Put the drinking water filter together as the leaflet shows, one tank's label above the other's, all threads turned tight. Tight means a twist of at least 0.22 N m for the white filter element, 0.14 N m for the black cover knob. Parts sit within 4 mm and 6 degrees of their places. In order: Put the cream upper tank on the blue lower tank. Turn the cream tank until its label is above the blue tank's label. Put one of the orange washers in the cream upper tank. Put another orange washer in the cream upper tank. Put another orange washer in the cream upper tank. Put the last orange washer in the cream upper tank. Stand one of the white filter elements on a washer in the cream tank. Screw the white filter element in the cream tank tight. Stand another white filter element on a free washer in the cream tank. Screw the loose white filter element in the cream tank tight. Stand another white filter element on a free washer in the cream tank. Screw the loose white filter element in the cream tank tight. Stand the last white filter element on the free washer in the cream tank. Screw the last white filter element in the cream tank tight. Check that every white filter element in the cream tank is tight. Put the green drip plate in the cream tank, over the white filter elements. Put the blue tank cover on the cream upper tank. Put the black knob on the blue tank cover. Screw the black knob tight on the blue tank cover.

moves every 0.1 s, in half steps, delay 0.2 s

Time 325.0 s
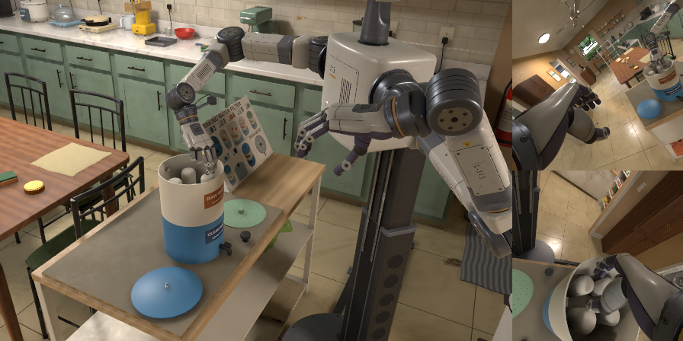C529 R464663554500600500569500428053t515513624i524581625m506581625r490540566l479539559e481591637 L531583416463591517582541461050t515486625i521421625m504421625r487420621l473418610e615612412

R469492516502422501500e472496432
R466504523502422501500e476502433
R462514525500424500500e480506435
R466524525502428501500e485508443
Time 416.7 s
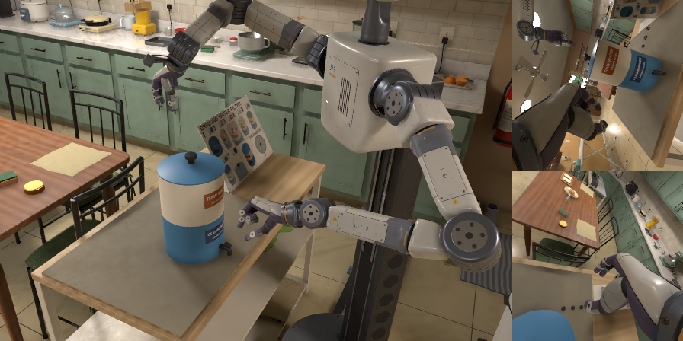C529 R433624582500600500438500578060t515509625i524584625m506585626r490540566l478539559e486558635 L498671482433574496544535418013t515472624i515433626m506456574r490460566l478461559e605627416

hold
hold
hold
hold
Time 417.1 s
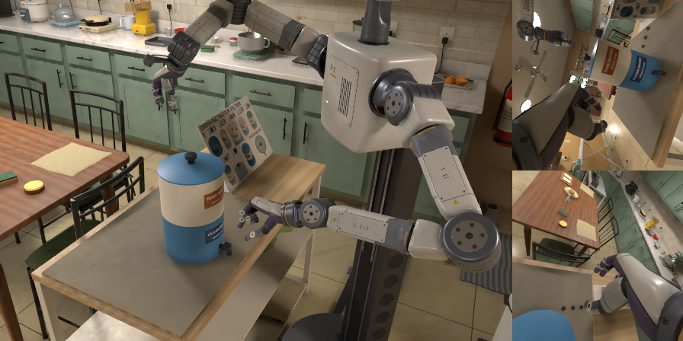C529 R433624582500600500438500578060t515509625i524584625m506585626r490540566l478539559e486558635 L498671482433574496544535418013t515472624i515433626m506456574r490460566l478461559e605627416

done
